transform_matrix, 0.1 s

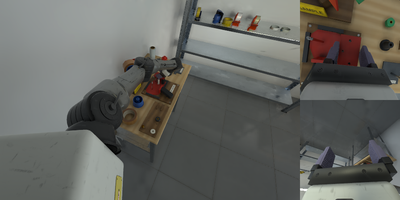R 596 -165 423, 7 9 -99, -98 -16 -8, 94. L 297 807 107, -57 32 -76, 49 87 0, 55. Base. Head 86 54. Camera 165 72 787, 4 58 -81, 100 -7 0
right matrix: 0.168 -0.984 0.067 0.596 -0.982 -0.161 0.095 -0.165 -0.083 -0.081 -0.993 0.423; gripper: 0.094
left matrix: -0.660 0.488 -0.571 0.297 0.368 0.873 0.321 0.807 0.655 0.002 -0.756 0.107; gripper: 0.055
base: 0.000 0.000 0.000
head: 1.500 0.949

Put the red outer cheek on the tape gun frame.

left matrix: -0.659 0.491 -0.570 0.297 0.368 0.871 0.325 0.807 0.656 0.005 -0.755 0.094; gripper: 0.045
